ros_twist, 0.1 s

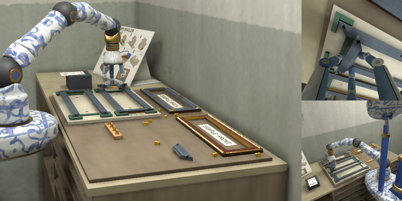R 523 376 75, -1 -1 -100, -10 -100 1, 40, tips 0 -27 152, 24 14 152, -25 14 152. Base. Camera 27 -1766 554, 29 92 -25, 95 -30 0

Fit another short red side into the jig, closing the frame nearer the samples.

twist: {linear: {x: 0.023, y: 0.129, z: -0.004}, angular: {x: 0.01, y: 0.01, z: 0.28}}
gripper: {position: 0.025}
thumb: {thumb_x: 0.000, thumb_y: 0.000, thumb_z: 0.000}
index: {index_x: 0.000, index_y: 0.000, index_z: 0.000}
middle: {middle_x: 0.000, middle_y: 0.000, middle_z: 0.000}
cmd_vel: {linear: {x: 0.000, y: 0.000}, angular: {z: 0.00}}
